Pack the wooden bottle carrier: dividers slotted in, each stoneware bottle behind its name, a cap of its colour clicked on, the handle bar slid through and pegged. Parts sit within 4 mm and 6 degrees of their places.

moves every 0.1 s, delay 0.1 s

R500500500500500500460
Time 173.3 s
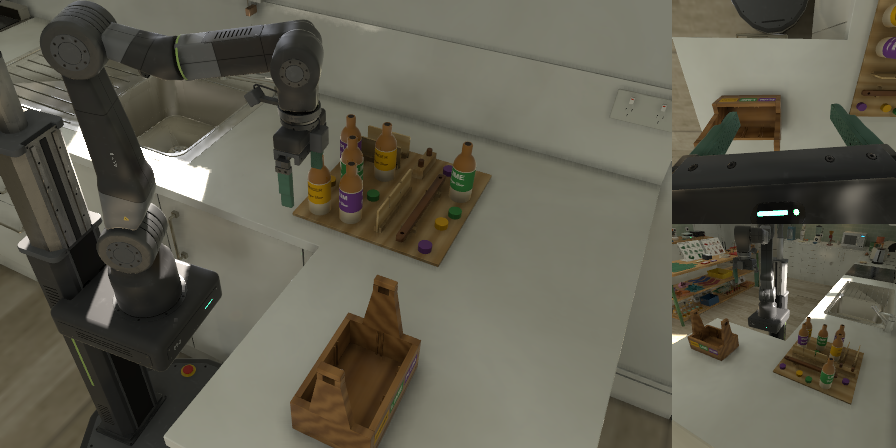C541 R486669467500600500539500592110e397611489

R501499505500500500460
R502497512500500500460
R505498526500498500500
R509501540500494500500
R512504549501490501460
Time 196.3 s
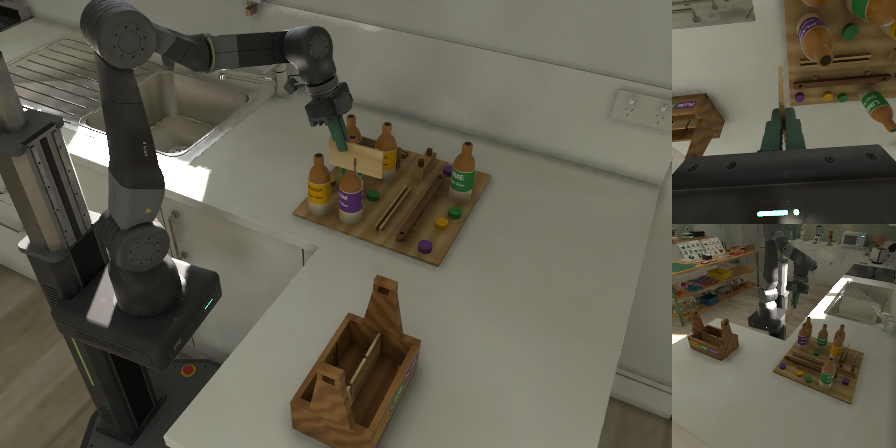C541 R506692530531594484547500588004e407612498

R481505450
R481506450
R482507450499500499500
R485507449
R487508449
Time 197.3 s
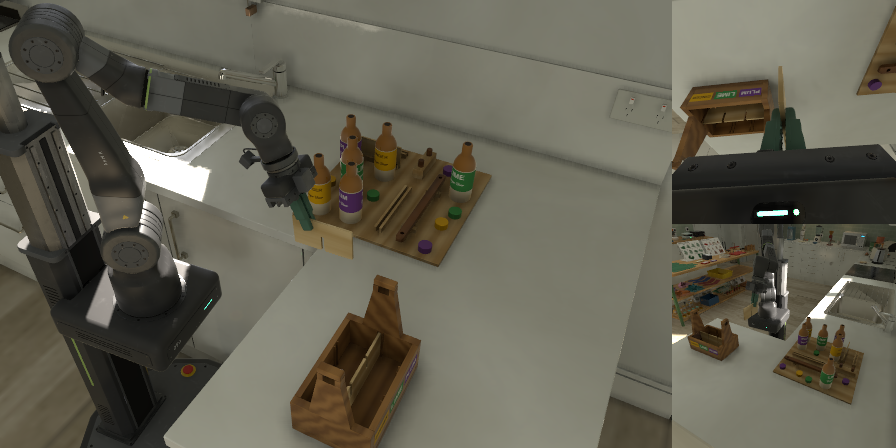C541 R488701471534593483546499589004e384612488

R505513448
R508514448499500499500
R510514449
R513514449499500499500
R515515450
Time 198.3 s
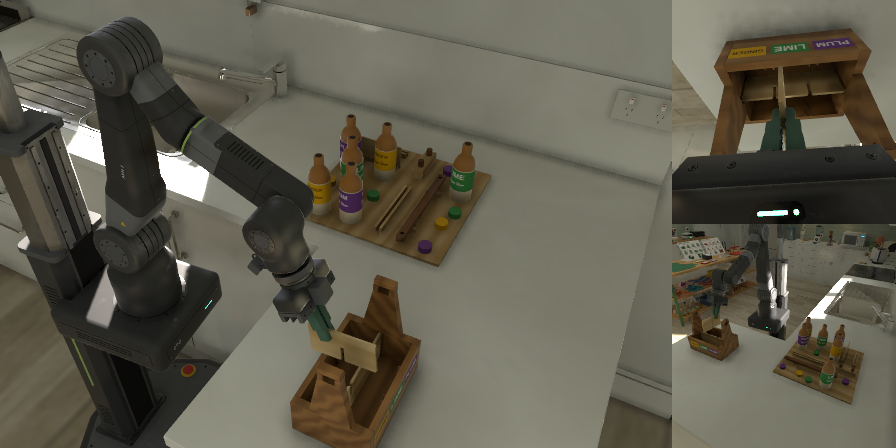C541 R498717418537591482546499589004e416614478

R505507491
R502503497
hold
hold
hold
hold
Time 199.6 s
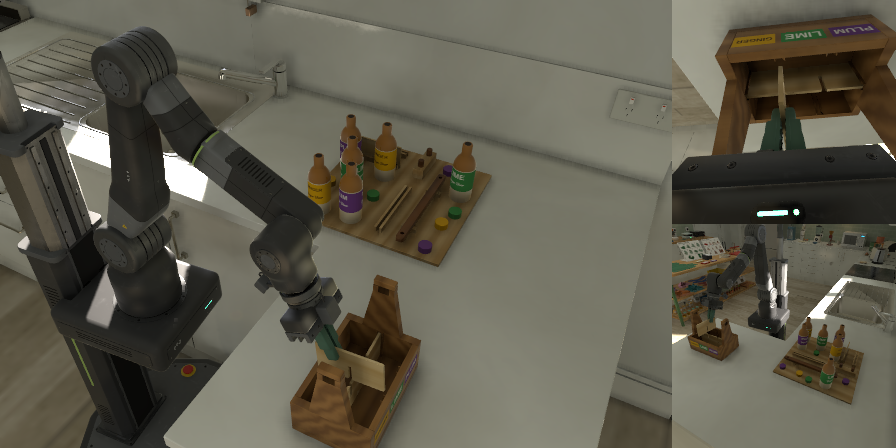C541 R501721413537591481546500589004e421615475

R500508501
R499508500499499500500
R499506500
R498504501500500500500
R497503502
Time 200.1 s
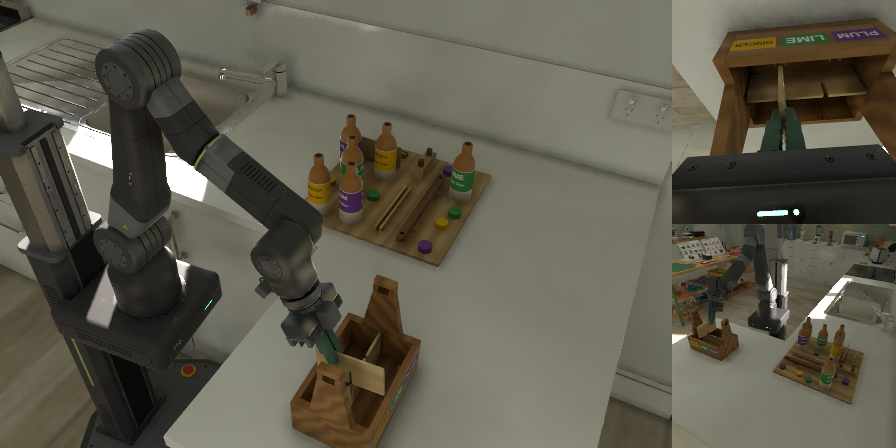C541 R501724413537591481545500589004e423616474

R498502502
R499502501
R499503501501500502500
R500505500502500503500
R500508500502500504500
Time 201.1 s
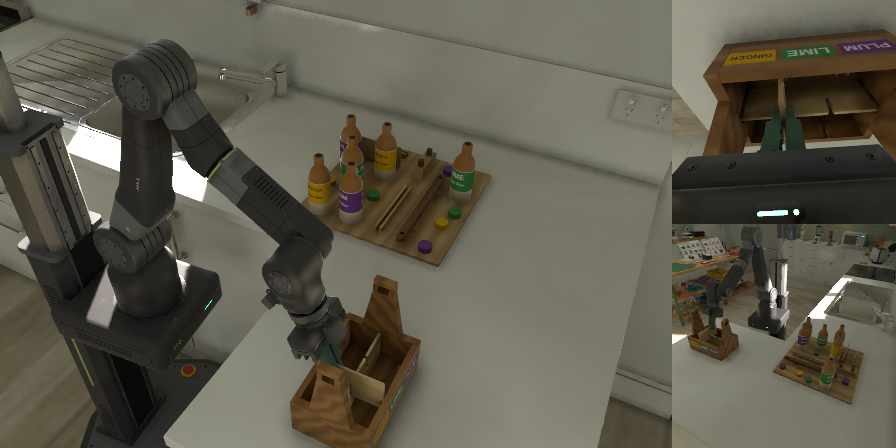C541 R501734413530594484545500589004e430619470

R499519501
R500513501
R499507501
hold
hold
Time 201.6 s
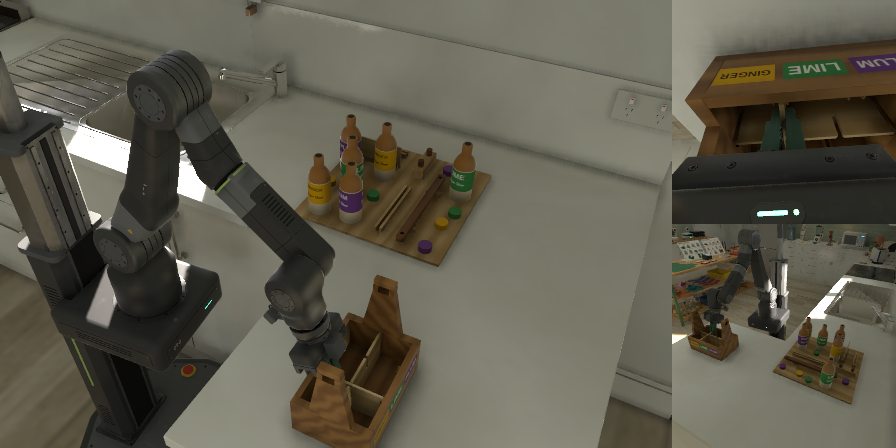C541 R502742413530594484546500589004e436622467

R499501501500500500512
R499500501
hold
hold
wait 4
R499491500
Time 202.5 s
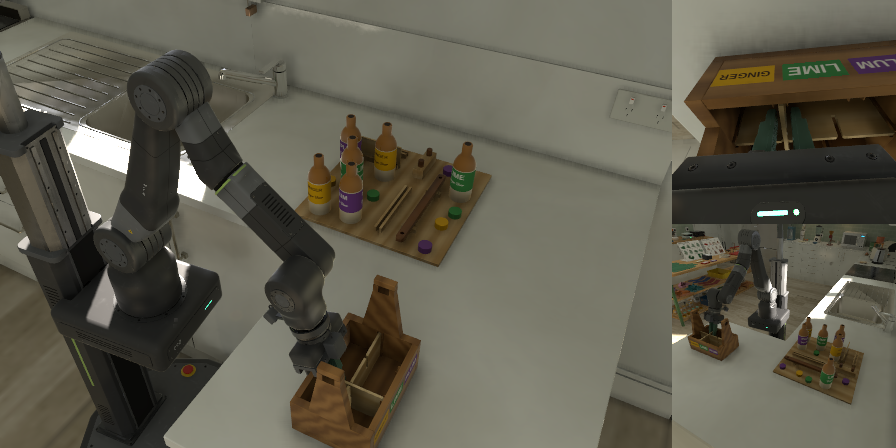C541 R502743413530594484546500589016e436622467

R499483501
R499478506
R500477513
R501478527500500501500
R501481541501500502508
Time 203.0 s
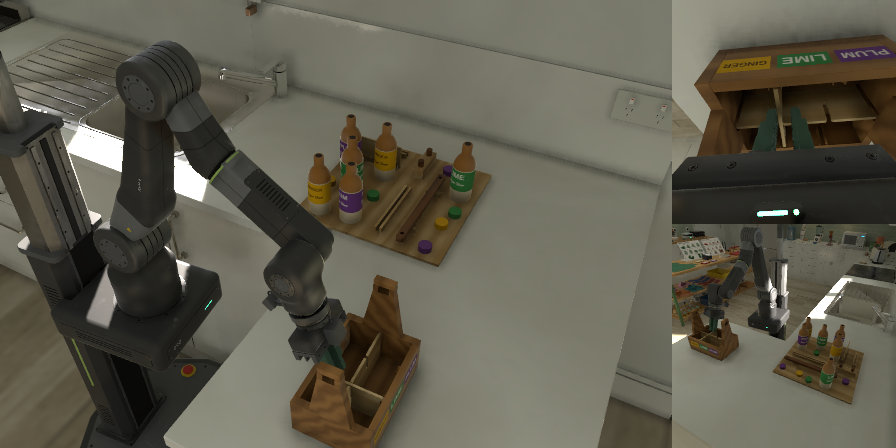C541 R502734416530594484545500589016e430619471

R501484550502500503500
R501485552502500504500
R502486552502500504500
R502487553503500505500
R503488553504500505500
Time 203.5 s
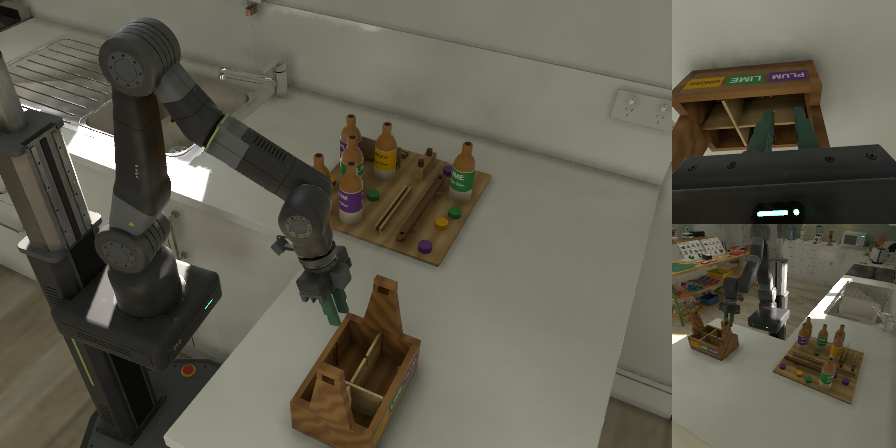C541 R503725442525596486546501589024e421615483

R503488553504499506500
R504488553504499507500
R504489553504500507500
R505490553504500507500
R507490553505500507500
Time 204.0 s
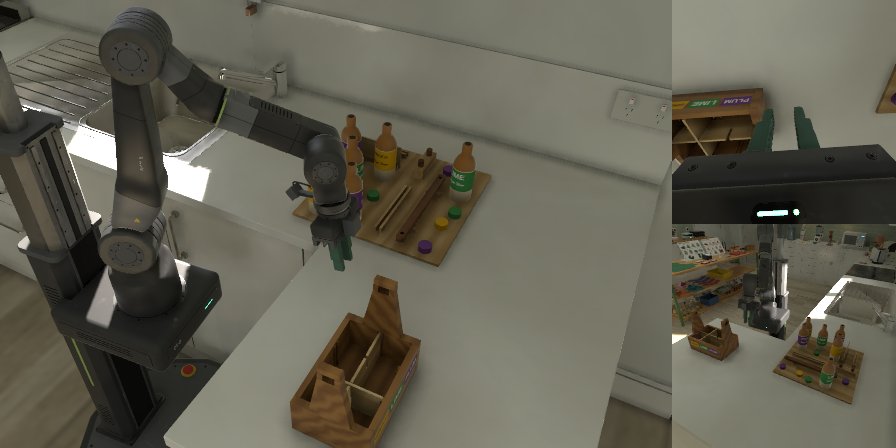C541 R505719468515599492545501589024e419614490

R509490553505500508500
R511490553504501507500
R513491552504501506500
R514492551504500505500
R517492550503500504500
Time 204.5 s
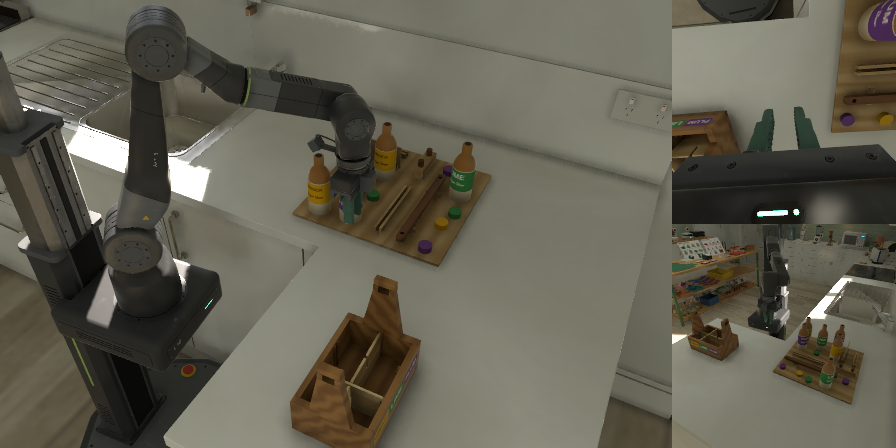C541 R510713500500600499546501589024e426616497

R518493550502500503500
R517494550502500502500
R515494551
R512494551501501501500
R509495552501501501500
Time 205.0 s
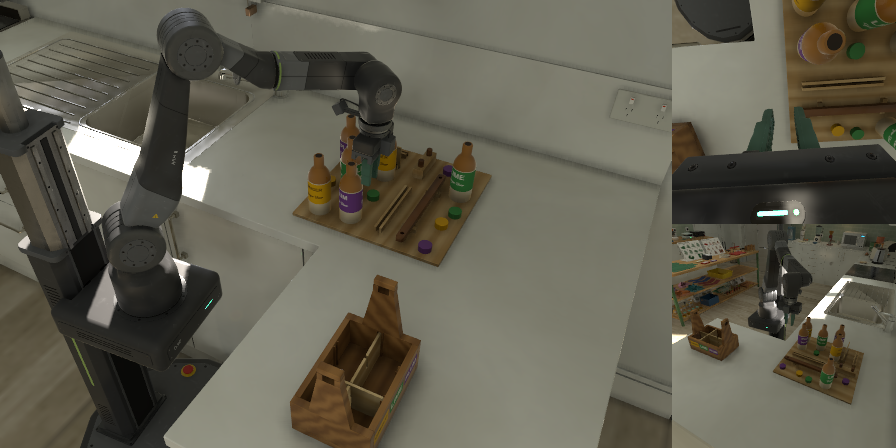C541 R520709528495600502546501589024e437621507

R506495552502500501500
R504494552502500502500
R503494552502500502500
R501496553502500503500
R500497553503500503500
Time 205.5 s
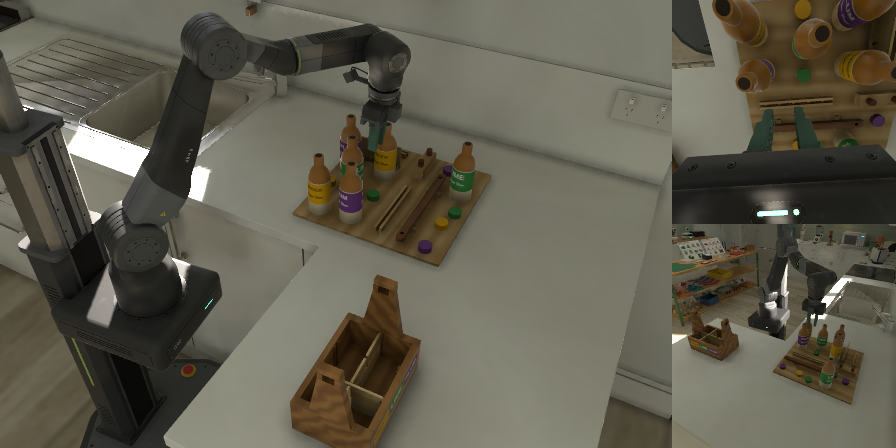C541 R524707557492600503547501588024e445629521

R499499553503501503500
R498502553502501503500
R498505553502500503500
R499510551
R499516549501500501500
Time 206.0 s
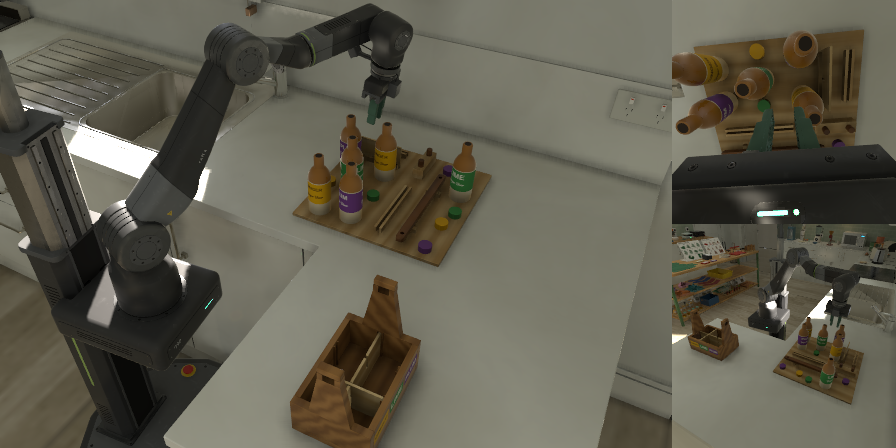C541 R524707584486599506548501588024e452641537

R497524545
R497531538501500500500
R498535525
R499534514
R499525506
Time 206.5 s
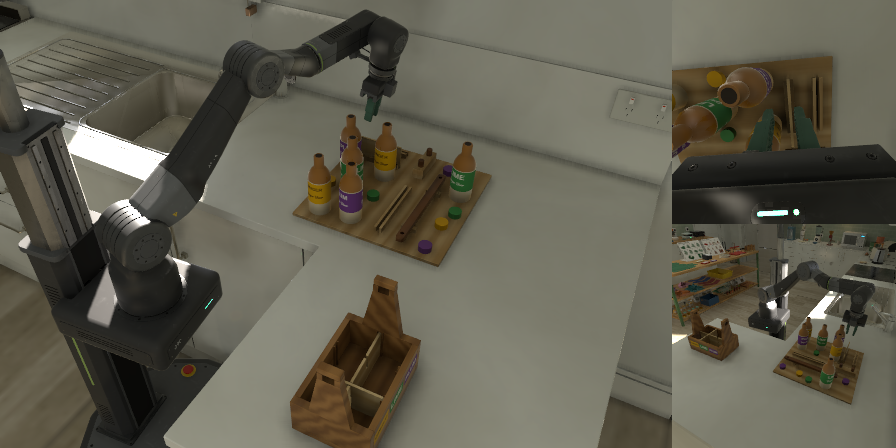C541 R524722609485599507548501588024e457656551

R499515502
R499507500
hold
hold
hold
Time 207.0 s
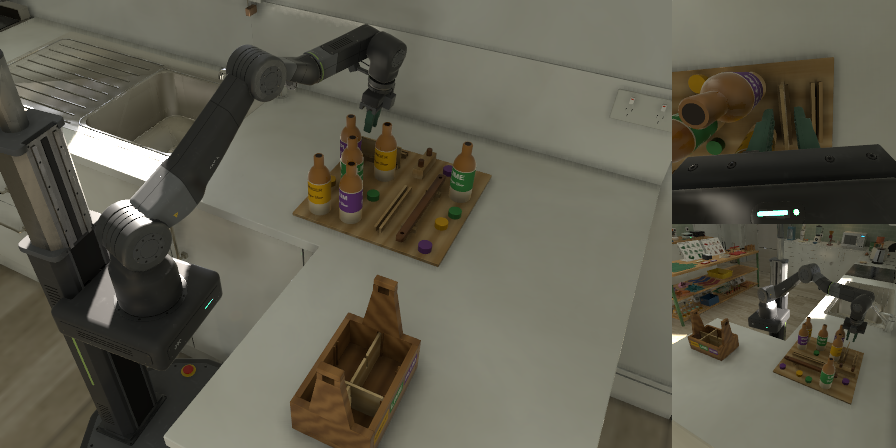C541 R524730611485599508548500588024e458659553

hold
hold
R499499497
hold
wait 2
R499504500
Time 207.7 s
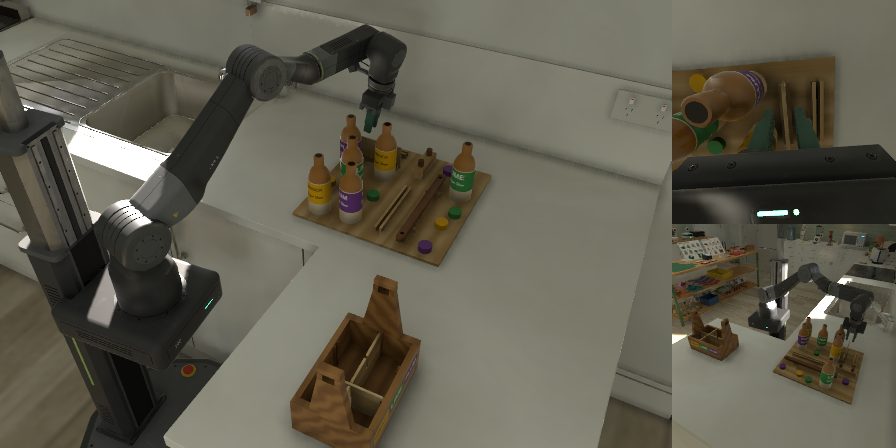C541 R524730611485599508548500588024e458658553

R499510499
R499518499
R499522499
R499521499
R499516499501500500500
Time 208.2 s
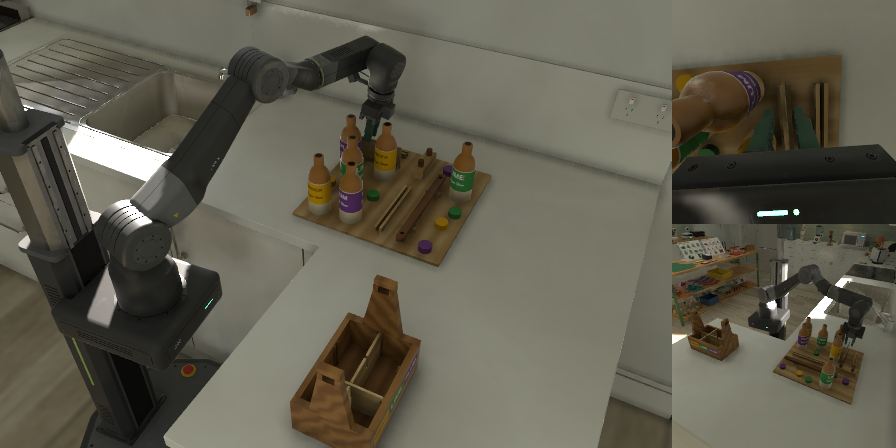C541 R524738611485599508548500588024e458660554

R499511499
R499507499
R499504499
hold
hold
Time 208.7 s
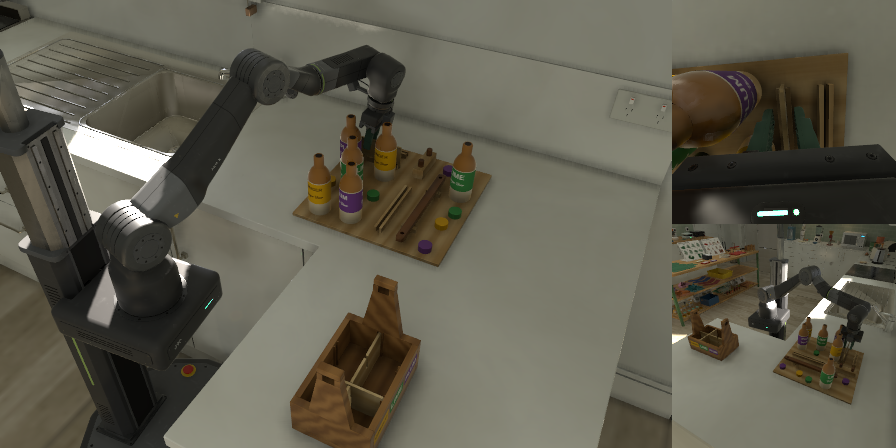C541 R524744611484598509548500588024e459662554

R499498499500500500476
hold
R499499500
hold
hold
R499499499
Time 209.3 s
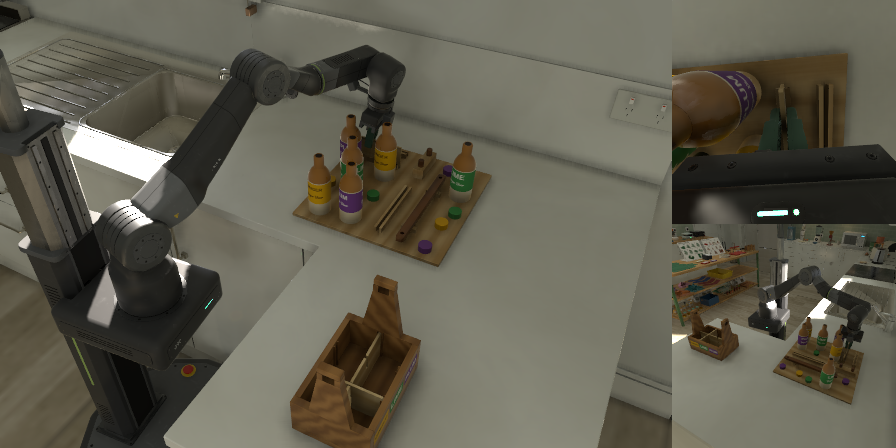C541 R524744611484598508548500588004e459662554

hold
hold
R499492499
R499482499
R499470499
R499461499
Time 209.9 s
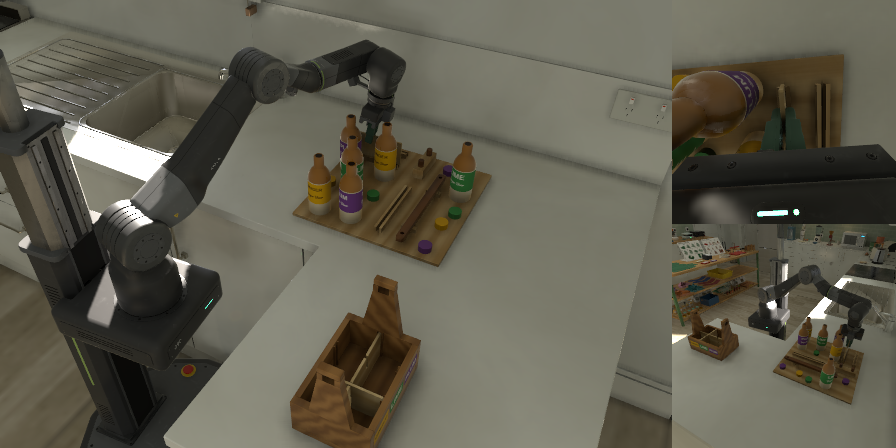C541 R524739611484598509548500588004e459661554

R498453497
R497448496
R496447494
R495447491
R493448487
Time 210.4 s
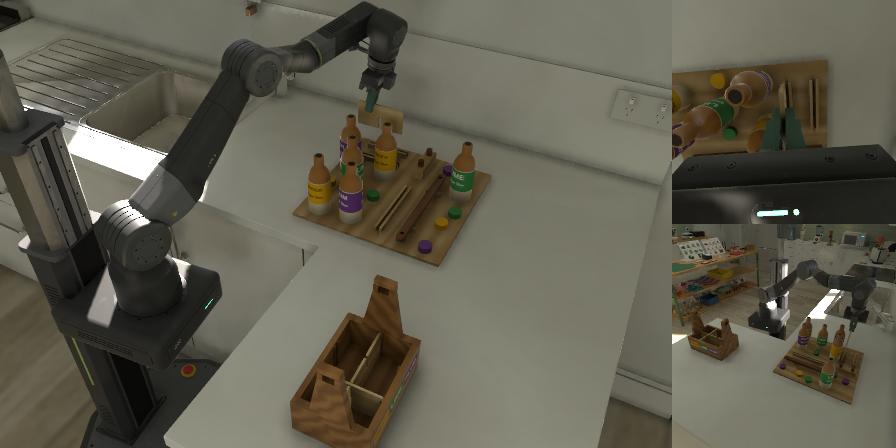C541 R523712609485598509548500588004e456655551

R491449483
R488454476499500499500
R485459469
R482468462
R480478456
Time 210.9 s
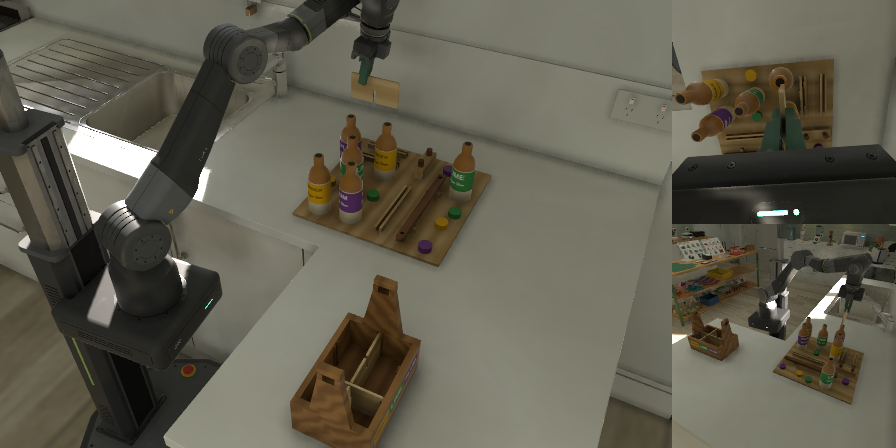C541 R517687596486599508548500588004e450643542

R480489452
R481497450499499499500
R482503449
R484506448
R487506448
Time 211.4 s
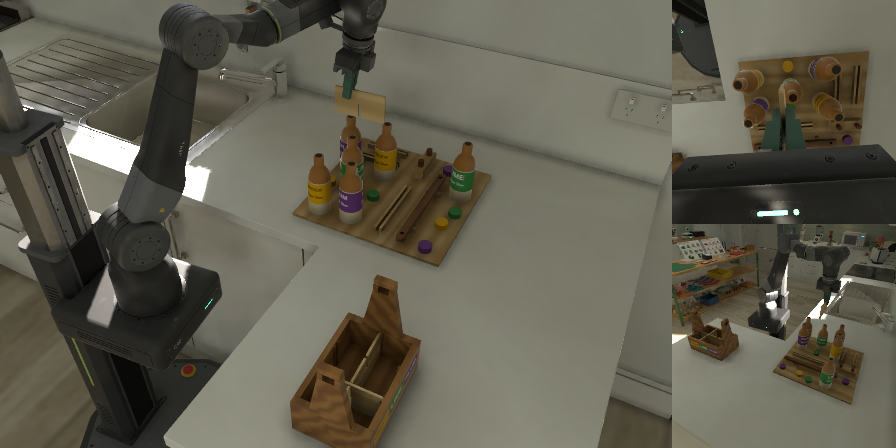C541 R508684573487599508547500588004e435624522

R489505447
R491504447499500499500
R493502446
R496500446
R498499446
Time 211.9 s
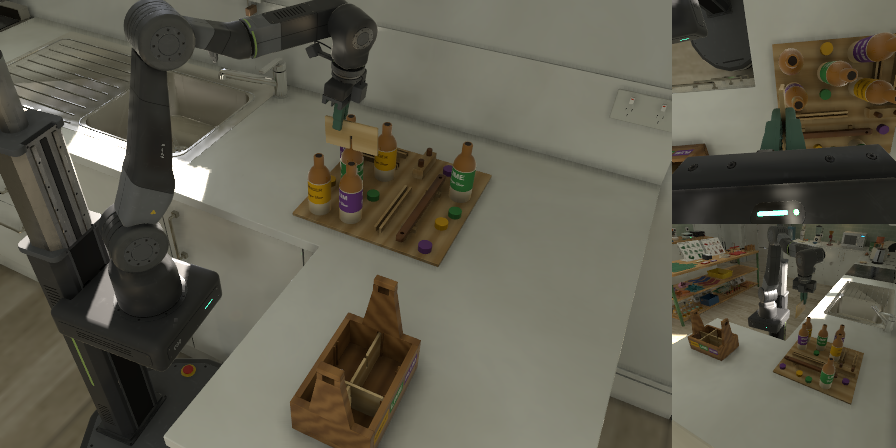C541 R502687541487599507547499588004e424616507

R499498446499499500500
R500496446499499499500
R502495446
R503495446
R504494446499500499500
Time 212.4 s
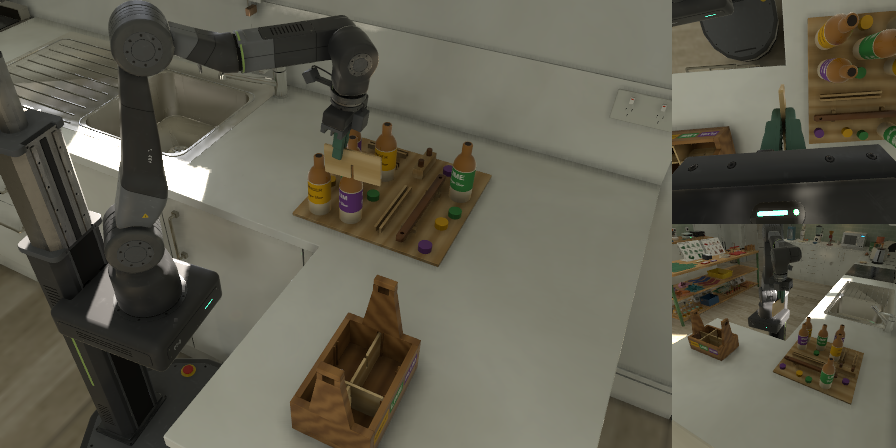C541 R502686514488599507546499589004e418614497

R504493446
R503493447
R504494447
R504494447
R504495446498500499500
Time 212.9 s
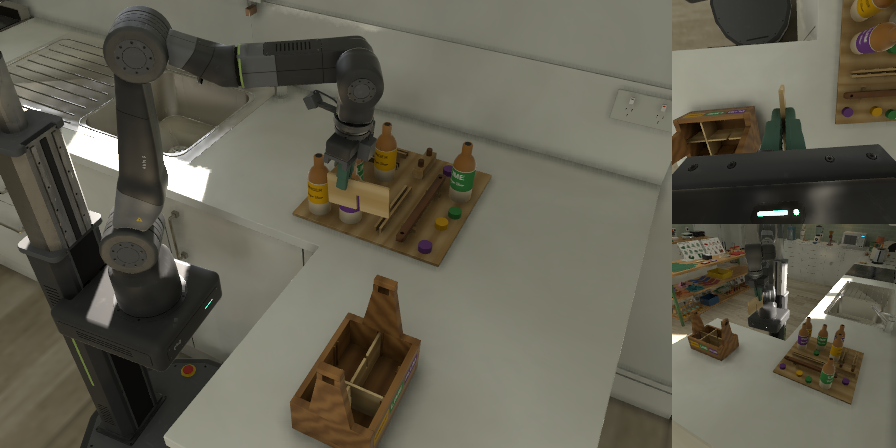C541 R505683482489599507546499589004e419614491

R503497446
R502499447
R502504447499499499500
R503510448
R502519452
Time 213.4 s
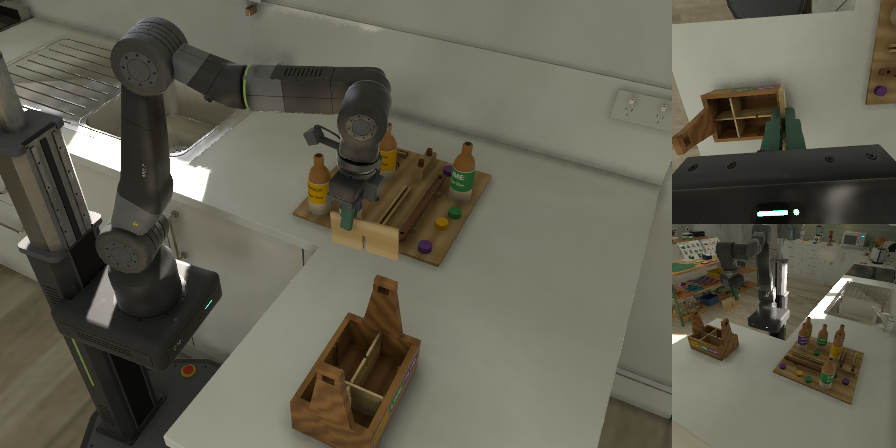C541 R506683452490599505545500589004e425616484

R502528457
R501536464
R500542472
R500547481499500499500
R500547488
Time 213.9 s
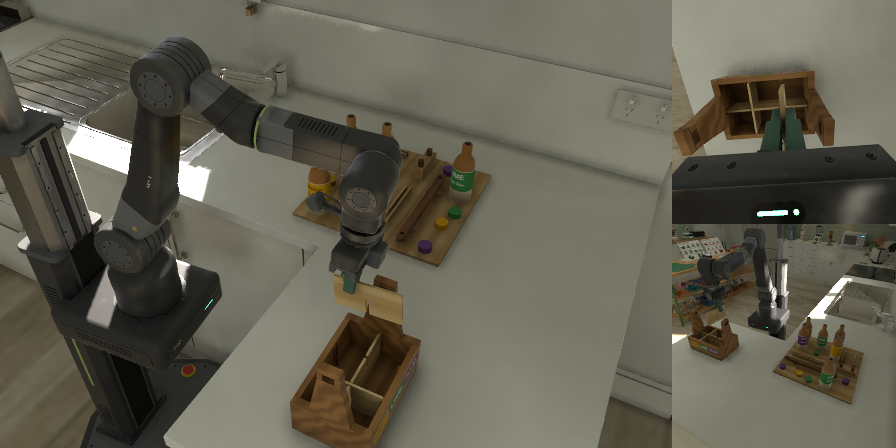C541 R507702432490599505545500589004e435620475

R499540493
R499531497
R499521500
R499514501
R499507501
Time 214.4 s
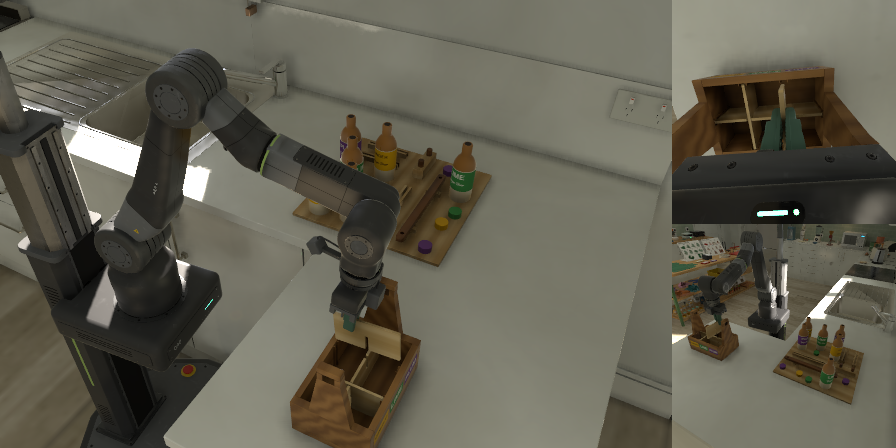C541 R507720429491599505545500589004e441623471

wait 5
R500499501
hold
hold
hold
R498503501
